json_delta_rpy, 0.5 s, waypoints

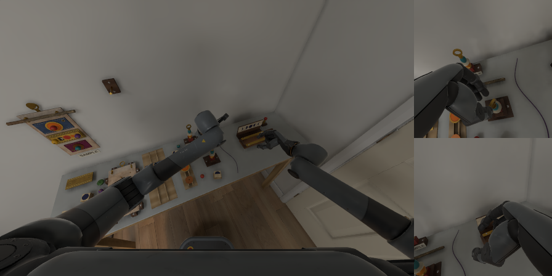R 549 -261 199, 26 68 -68, 95 -29 7, 21, tips 16 20 123, 26 72 125, 6 44 75, -13 40 66. L 568 -17 171, -10 -35 -93, -76 -57 30, 21, tips 17 -27 123, 25 -63 124, 6 -64 124, -13 -40 66. Base. Head 0 50. Camera 127 0 729, 64 0 -77, 0 -100 0

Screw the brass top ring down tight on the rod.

{"right": {"position": {"x": -0.1, "y": 0.0, "z": 0.1}, "thumb": {"thumb_x": 0.1, "thumb_y": -0.1, "thumb_z": 0.0}, "index": {"index_x": 0.2, "index_y": 0.0, "index_z": 0.0}, "middle": {"middle_x": 0.0, "middle_y": -0.1, "middle_z": -0.5}, "ring": {"ring_x": -0.1, "ring_y": 0.0, "ring_z": 0.1}}, "left": {"position": {"x": -6.6, "y": -10.4, "z": -1.8}, "rotation": {"roll": 7.5, "pitch": 7.2, "yaw": 15.4}, "grip": 0.10, "thumb": {"thumb_x": 1.0, "thumb_y": -9.4, "thumb_z": -2.1}, "index": {"index_x": 0.1, "index_y": 3.0, "index_z": -1.3}, "middle": {"middle_x": 0.0, "middle_y": 4.4, "middle_z": -1.1}, "ring": {"ring_x": 0.0, "ring_y": 0.0, "ring_z": -2.4}}, "head": {"pan": 0.1, "tilt": -0.2}}
